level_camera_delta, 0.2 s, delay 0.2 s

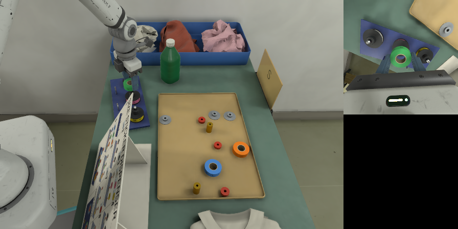R -146 620 706, 0 100 0, 61 0 -79, 51. Base. Camera 720, 1 75 66, 100 -1 0

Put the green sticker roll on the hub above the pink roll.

R501507500501500499497 B500500500
